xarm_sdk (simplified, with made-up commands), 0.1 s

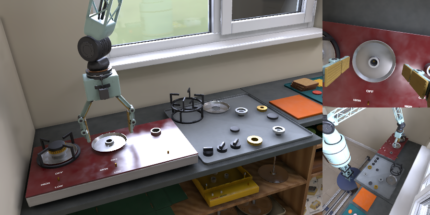R 685 -552 867, 0 -1 -100, -100 1 0, 150. Base. Camera 749 416 1409, -25 -87 -43, -95 31 -7
arm.set_servo_cartesian([684.5, -551.9, 866.6, -179.9, -0.4, -90.5])
arm.set_gripper_position(724)
base.move(0.0, 0.0, 0.0)

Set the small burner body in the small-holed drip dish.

arm.set_servo_cartesian([645.7, -544.2, 890.6, -180.1, -0.2, -90.5])
base.move(0.2, 0.0, 0.0)
